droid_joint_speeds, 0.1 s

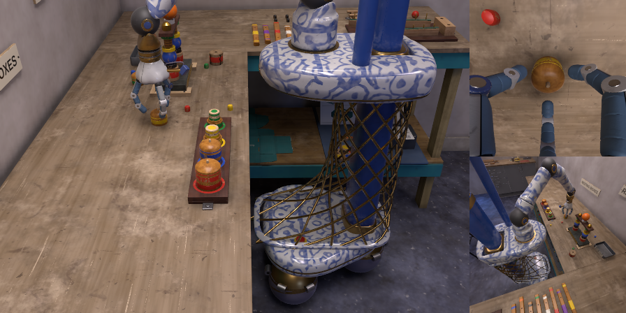R joints -34 49 -10 87 11 45 -41, 526 243 887, -1 0 -100, 50 87 0, 60, tips 0 -38 147, 33 19 147, -33 19 147. Torso joints 591. Base. Camera 252 1452 1517, 4 -83 -55, -100 -3 -2

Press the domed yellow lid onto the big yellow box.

[0.02, 0.13, 0.03, -0.01, 0.01, -0.12, 0.00, 0.57, 0.000, 0.000, 0.000, 0.000, 0.000, 0.000, 0.000, 0.000, 0.000, 0.000, 0.000, 0.000, 0.00]
